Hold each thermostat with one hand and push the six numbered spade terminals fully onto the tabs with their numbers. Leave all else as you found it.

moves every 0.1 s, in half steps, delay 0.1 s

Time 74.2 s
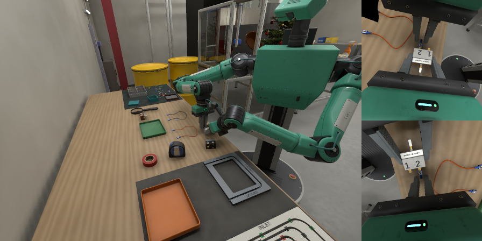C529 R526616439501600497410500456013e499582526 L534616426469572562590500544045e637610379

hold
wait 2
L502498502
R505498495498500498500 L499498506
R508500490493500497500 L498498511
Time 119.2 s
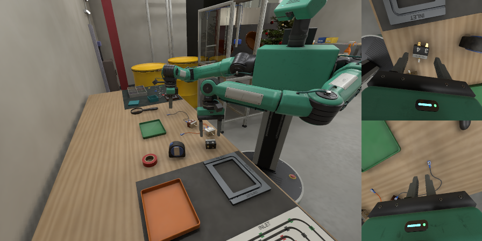C529 R481604482494600500492499600018e517575565 L530605402500598482400500499067e615560374

L506544491
L503538495
L504528499
L502522502
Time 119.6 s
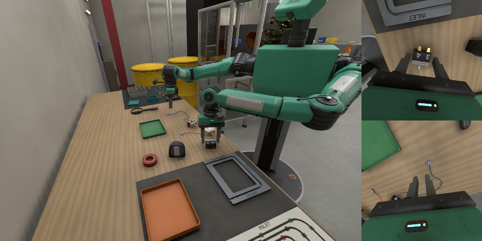C529 R481604482494600500492499600018e517575565 L530614400500598483400499499058e616564373

L502512502
hold
hold
L504496499500500500474
hold
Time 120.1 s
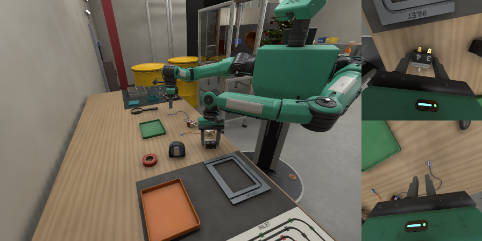C529 R481604482494600500492499600018e517575565 L530617400499598483400499499058e617566374

hold
L502498502
hold
hold
hold
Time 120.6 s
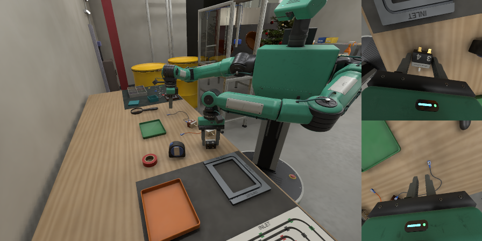C529 R481604482494600500492499600018e517575565 L530617400500598483400499499045e617566373

hold
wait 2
L500484500500510500500
L498472502500524500500
L493470503500550500500
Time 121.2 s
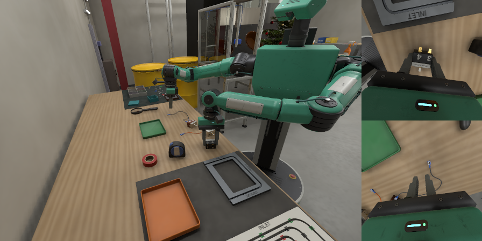C529 R481604482494600500492499600018e517575565 L530616400499598483400499501045e617565373

L487482507500576500500
L483490507500592500500
L483496509500600502500
L484498511500604502500
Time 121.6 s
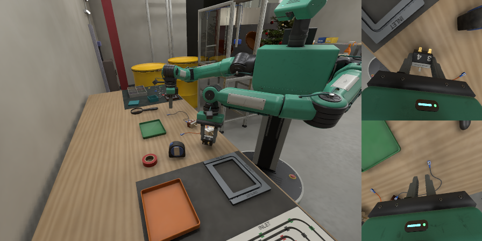C529 R481604482494600500492499600018e517575565 L527612401492599485413500549045e617561372

L484498511498604502500
L484496511498602502500
L486496511500604500500
L486498511500604500500
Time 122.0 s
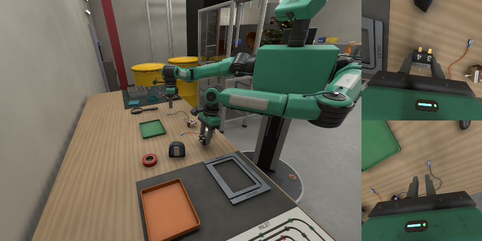C529 R481604482494600500492499600018e517575565 L523612404483598494469500595045e618560370

L486498511500604502500
L488498512500602502500e487508517
L490500512500596500500e484508523
L494510509500574500500e484510523
